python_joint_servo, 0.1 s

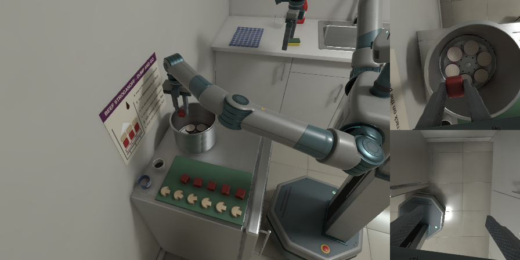R joints -15 131 39 109 -47 93 -140, 450 -355 343, 0 0 -100, 0 -100 0, 128. L joints 109 16 -106 44 -70 96 -51, 788 204 198, 0 0 -100, -98 -22 0, 35. Torso joints 621. Base. Camera 283 869 939, 38 -57 -73, -88 -47 -9
right.servo_j([-0.262, 2.284, 0.688, 1.898, -0.819, 1.615, -2.448])
right.gripper.move(0.128)
left.servo_j([1.900, 0.279, -1.846, 0.771, -1.225, 1.670, -0.886])
left.gripper.move(0.035)
torso.move(0.621)
base.move(0.000, 0.000, 0.000)

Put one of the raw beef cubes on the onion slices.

right.servo_j([-0.263, 2.285, 0.688, 1.898, -0.819, 1.614, -2.448])
left.servo_j([1.855, 0.300, -1.866, 0.823, -1.235, 1.603, -0.863])
left.gripper.move(0.033)
